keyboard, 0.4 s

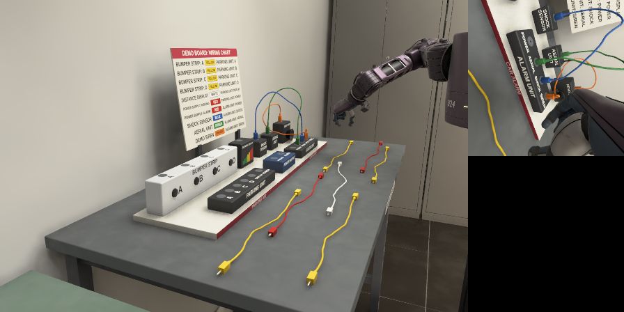R 409 265 1443, 30 82 48, -91 9 41, 16, tips 13 19 105, 13 59 105, 5 36 62, -9 34 55, -18 33 50. Base. Camera 396, 0 26 97, 100 1 0

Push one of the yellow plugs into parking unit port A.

> s1 B 38 65 0.0
